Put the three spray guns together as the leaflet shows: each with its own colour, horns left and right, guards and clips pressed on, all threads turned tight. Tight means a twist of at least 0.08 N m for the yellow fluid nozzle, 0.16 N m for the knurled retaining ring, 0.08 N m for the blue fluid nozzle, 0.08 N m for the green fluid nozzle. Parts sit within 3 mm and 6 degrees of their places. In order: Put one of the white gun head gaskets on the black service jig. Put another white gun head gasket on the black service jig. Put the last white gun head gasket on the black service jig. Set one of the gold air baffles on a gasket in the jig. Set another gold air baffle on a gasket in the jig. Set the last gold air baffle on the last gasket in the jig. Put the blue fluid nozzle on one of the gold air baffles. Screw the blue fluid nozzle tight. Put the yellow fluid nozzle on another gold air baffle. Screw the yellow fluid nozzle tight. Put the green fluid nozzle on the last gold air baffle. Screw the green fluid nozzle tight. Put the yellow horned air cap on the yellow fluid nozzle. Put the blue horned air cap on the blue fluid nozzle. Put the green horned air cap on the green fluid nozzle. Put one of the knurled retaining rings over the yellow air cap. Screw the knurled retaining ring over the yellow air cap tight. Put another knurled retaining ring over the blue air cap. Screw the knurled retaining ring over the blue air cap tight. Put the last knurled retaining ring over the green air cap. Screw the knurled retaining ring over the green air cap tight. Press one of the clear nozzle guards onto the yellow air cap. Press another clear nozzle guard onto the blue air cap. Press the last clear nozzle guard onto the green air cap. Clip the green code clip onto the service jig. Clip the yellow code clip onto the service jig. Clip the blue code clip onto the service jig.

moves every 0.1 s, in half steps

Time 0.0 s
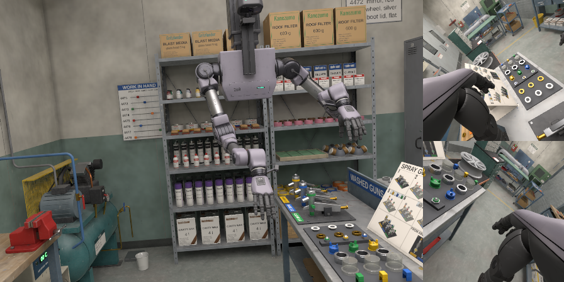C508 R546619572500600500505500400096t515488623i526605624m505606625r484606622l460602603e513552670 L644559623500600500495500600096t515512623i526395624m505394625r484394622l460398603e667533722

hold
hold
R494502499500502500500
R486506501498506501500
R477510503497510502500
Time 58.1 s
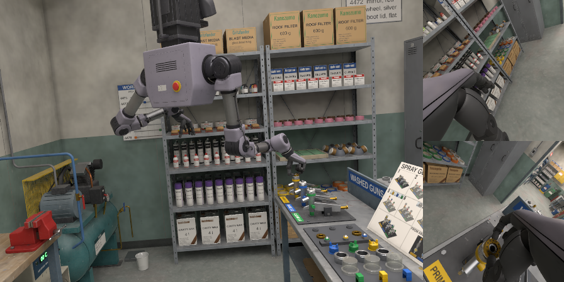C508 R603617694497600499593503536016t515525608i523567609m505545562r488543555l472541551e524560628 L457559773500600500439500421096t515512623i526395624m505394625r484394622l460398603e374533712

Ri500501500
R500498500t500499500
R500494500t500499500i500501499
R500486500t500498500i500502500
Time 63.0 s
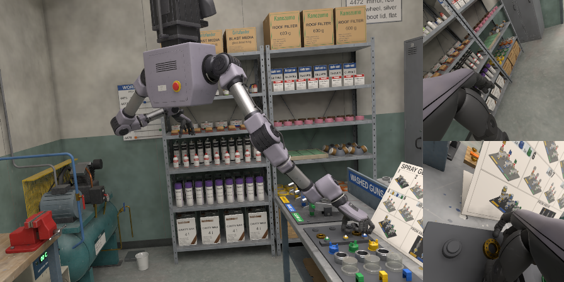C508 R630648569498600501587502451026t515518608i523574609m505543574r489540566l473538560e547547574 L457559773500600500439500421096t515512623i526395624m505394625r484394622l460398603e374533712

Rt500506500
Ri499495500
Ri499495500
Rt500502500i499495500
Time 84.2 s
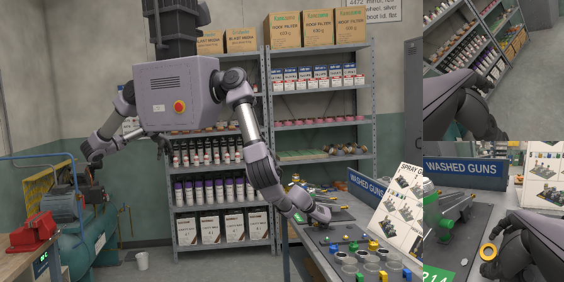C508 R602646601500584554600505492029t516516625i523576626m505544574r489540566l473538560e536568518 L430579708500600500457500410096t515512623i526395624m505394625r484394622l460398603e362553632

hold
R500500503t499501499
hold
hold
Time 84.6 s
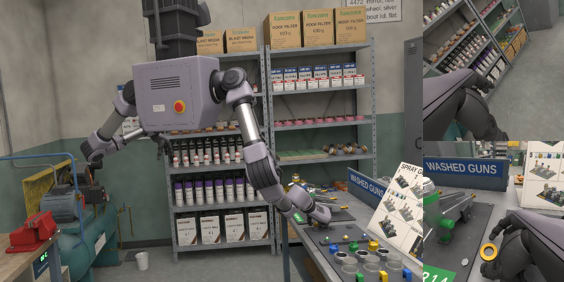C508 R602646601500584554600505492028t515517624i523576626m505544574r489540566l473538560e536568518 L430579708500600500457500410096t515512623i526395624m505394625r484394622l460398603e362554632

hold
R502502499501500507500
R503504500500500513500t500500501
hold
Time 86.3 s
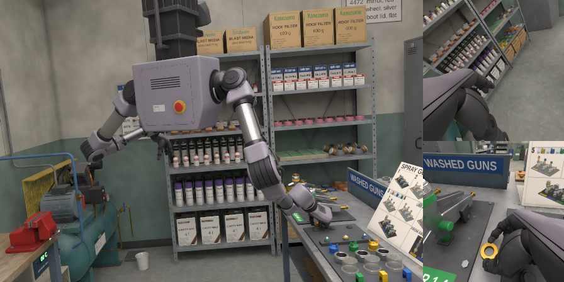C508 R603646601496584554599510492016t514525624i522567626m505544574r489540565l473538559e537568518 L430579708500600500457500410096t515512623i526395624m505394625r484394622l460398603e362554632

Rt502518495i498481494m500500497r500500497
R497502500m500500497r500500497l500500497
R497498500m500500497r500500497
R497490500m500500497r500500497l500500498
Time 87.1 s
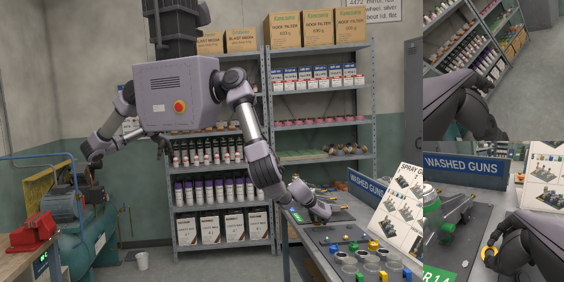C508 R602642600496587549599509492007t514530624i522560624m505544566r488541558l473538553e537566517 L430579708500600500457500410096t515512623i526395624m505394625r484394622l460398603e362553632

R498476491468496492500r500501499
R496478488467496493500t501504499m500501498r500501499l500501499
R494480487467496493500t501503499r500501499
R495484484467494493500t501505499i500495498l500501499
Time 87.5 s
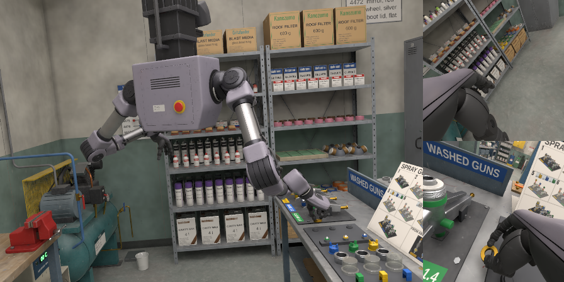C508 R602638597500596526600502494007t515530623i522560625m505545563r488542556l472539552e536568518 L430579708500600500457500410096t515512623i526395624m505394625r484394622l460398603e362553632

R495486481465494492500t501503499i500497499
R497488480467496490500
R494490479468496492500
R493492478467494493500
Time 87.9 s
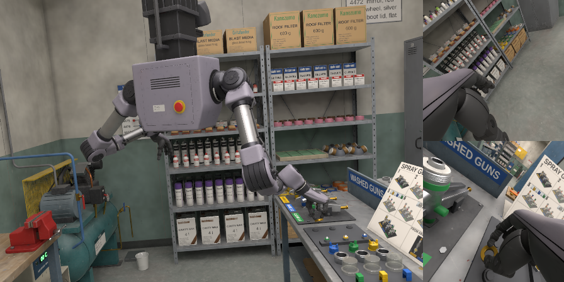C508 R601635591506600501600494499007t515530623i522560624m505545563r488542556l472540551e532570522 L430579708500600500457500410096t515512623i526395624m505394625r484394622l460398603e362554632

R494494477467494493500r500500501
R496496478465496492500
R496498478465496492500
R493500478465494492500
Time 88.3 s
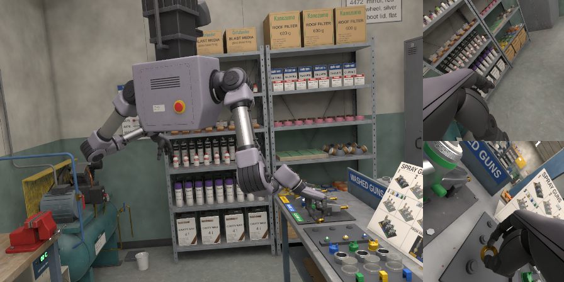C508 R600634585512596476599489505007t515530623i522560624m505545563r488542557l472540551e528573526 L430579708500600500457500410096t515512623i526395624m505394625r484394622l460398603e362554632

R494502477467494493500
R494504479468496492500
R494504479467496490500
R494506482467494493500
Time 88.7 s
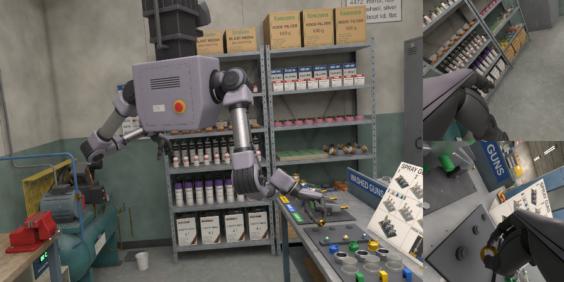C508 R599634580519587454598484512007t515530623i522560624m505545563r488542557l472540551e524575531 L430579708500600500457500410096t515512623i526395624m505394625r484394622l460398603e362554632

R496508482467494493500
R498508484467496493500
R494510487465496492500
R497512492468494492500
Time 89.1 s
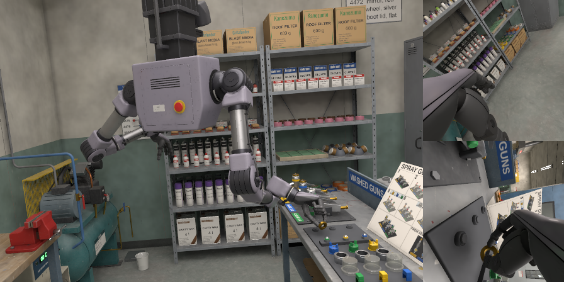C508 R598635575526571434597483520007t515530623i522560624m505545563r488542557l472540551e522577537 L430579708500600500457500410096t515512623i526395624m505394625r484394622l460398603e362554632

R496512495467494493500
R497512500468496492500
R498514504468496492500
R498514504467496493500
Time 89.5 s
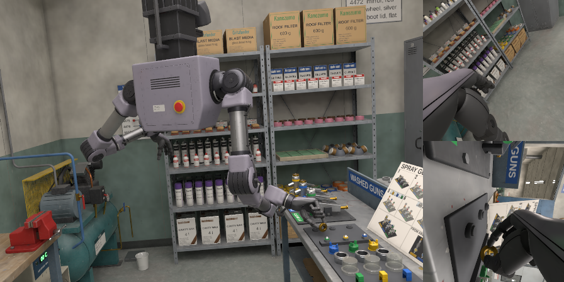C508 R598637575532551420595483528007t515530623i522560624m505545563r488542557l472540551e521580544 L430579708500600500457500410096t515512623i526395624m505394625r484394622l460398603e362554632

R500514503465494492500
R500514503468494492500t501504499i500496498
R497516502469494493500i500497499r500500499
R498514501472496494500
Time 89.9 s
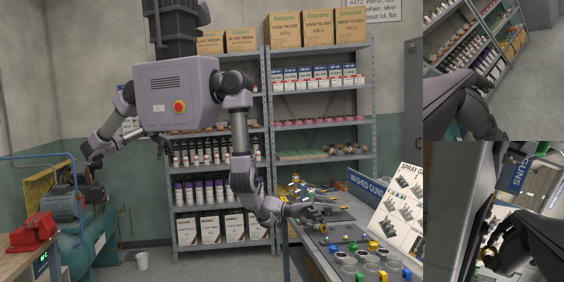C508 R597640575539527412592485536008t515530623i522560624m505545563r488542557l472540551e523581553 L430579708500600500457500410096t515512623i526395624m505394625r484394622l460398603e362554632

R500510500479498496500i499496499
Rt500506499i499494498
R500502500497500500500t500503500i500497499
hold
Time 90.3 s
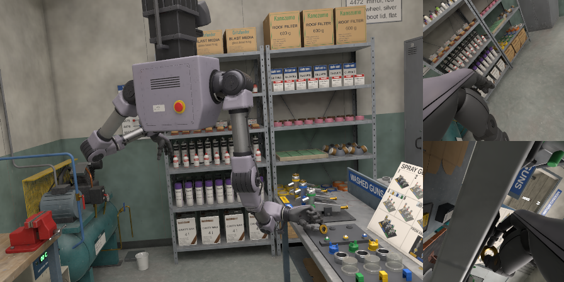C508 R597641575540517410592487538007t515530623i522560624m505545563r488542556l472540551e525582557 L430579708500600500457500410096t515512623i526395624m505394625r484394622l460398603e362554632

Ri500497499
Rr500500501
R500504500
R500508500
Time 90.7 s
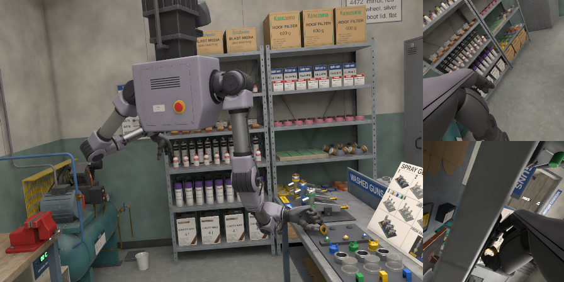C508 R597641575540517410592487538007t515530624i522560624m505545563r488542557l472540551e525582557 L430579708500600500457500410096t515512623i526395624m505394625r484394622l460398603e362554632

R500508500
R500508500
hold
hold
R500500500
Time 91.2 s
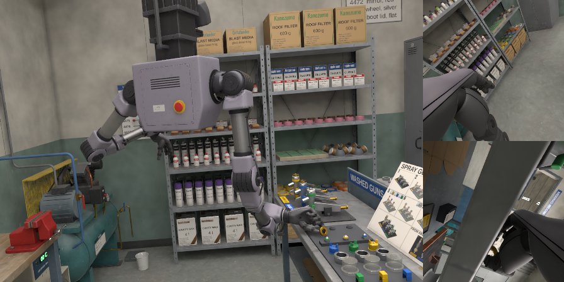C508 R597643575540518410592487538007t515530624i522560624m505545563r488542557l472540551e525582558 L430579708500600500457500410096t515512623i526395624m505394625r484394622l460398603e362554632

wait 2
Rt501502499i500499499m500500501l500500501
Rt500495500i500506501m500499505r500499504l500499504
Rt500487501i501515502m500498508r500497507l501498506
Rt500485501i502517502m500500506r500498507l500499505
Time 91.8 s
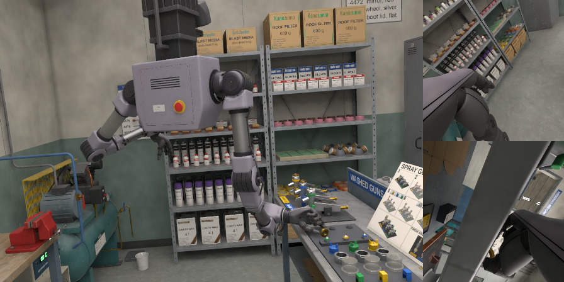C508 R597643575540518410592487538019t515523624i523570626m505543569r489540562l473538556e525582558 L430579708500600500457500410096t515512623i526395624m505394625r484394622l460398603e362553632

Rm500500506r500499506l500499505
Rm500500504
hold
hold
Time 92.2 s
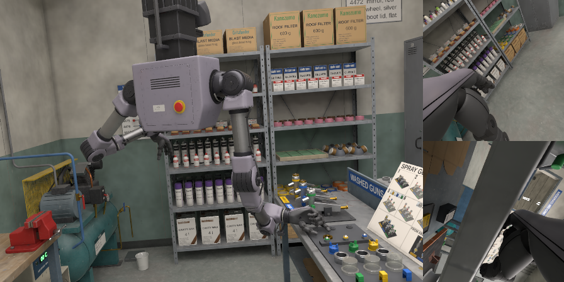C508 R597643575540518410592487538030t515515624i523578626m505543574r489540566l473538559e525582558 L430579708500600500457500410096t515512623i526395624m505394625r484394622l460398603e362554632

hold
hold
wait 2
R500496497507500502500
R502490496515500506500
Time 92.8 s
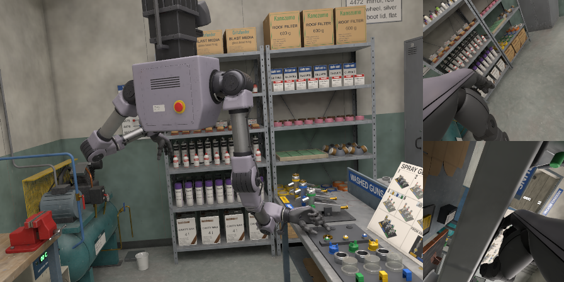C508 R598642575540521411592487538030t515515624i523578626m505543574r489540566l473538560e525582557 L430579709500600500457500410096t515512623i526395624m505394625r484394622l460398603e362554632

R502486493520502510500
R502484493523502510500
R504482492527502509500
R504484489529502511500
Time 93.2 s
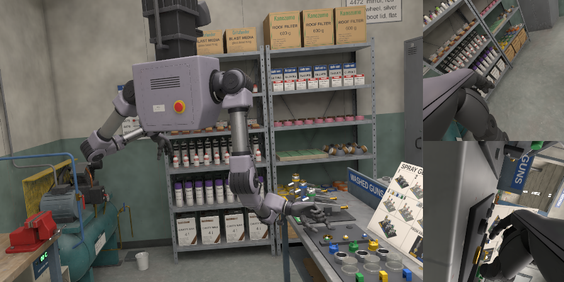C508 R598639573536541416593487534031t515515624i523578626m505543574r489540566l473538560e522580547 L430579708500600500457500410096t515512623i526395624m505394625r484394622l460398603e362553632

R505482491529502511500
R505482491529502511500
R503484490526502510500
R503484490523502510500
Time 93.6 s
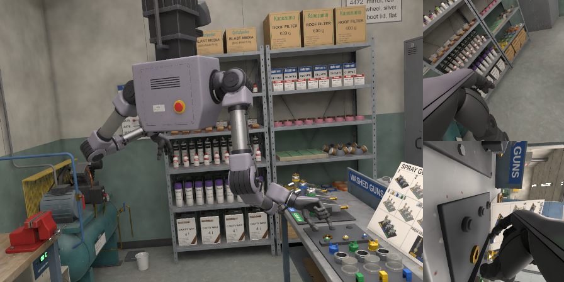C508 R599636571530560426595489530031t515515624i523578626m505543574r489540566l473538560e522578537 L430579708500600500457500410096t515512623i526395624m505394625r484394622l460398603e362553632

R502486493522502508500
R503490495518502506500
R503494498510500503500
hold
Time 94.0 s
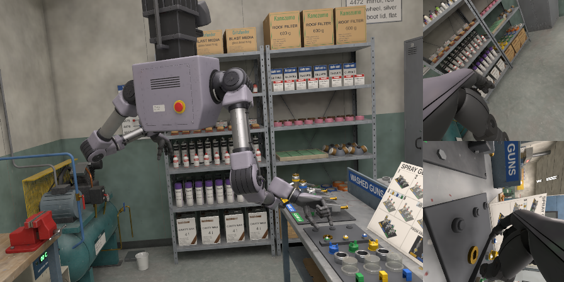C508 R599635571527569433595489528031t515515624i523578626m505543574r489540566l473538560e523575531 L430579708500600500457500410096t515512623i526395624m505394625r484394622l460398603e362553632

hold
hold
Rt500497500i501504500
Rt499489501i501513501
Rt500480500i502521500
